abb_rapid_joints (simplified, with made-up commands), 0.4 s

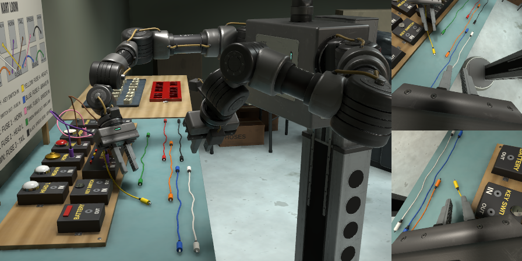R joints 92 17 -106 76 -43 32 56, 581 -8 76, -16 62 -77, 97 24 0, 23. L joints 83 54 -69 118 -69 22 68, 459 188 180, -4 -64 -76, -100 6 0, 23. Torso joints 710. Base. Camera 884 1103 536, -39 -87 -30, -91 41 -1
T_ROB_R: MoveAbsJ [91.8,17.0,-106.4,75.7,-42.7,31.7,56.1], v10, fine, tool0;
T_ROB_R: g_MoveTo 22.5;
T_ROB_L: MoveAbsJ [83.0,53.7,-68.6,117.8,-69.2,22.2,67.9], v10, fine, tool0;
T_ROB_L: g_MoveTo 22.5;
Set_torso [709.9];
Set_base [0.0,0.0,0.0];

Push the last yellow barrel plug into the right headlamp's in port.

T_ROB_R: MoveAbsJ [89.4,8.2,-108.7,67.4,-42.1,35.4,51.3], v150, fine, tool0;
T_ROB_L: MoveAbsJ [83.0,53.7,-68.6,117.8,-69.1,22.2,67.9], v10, fine, tool0;
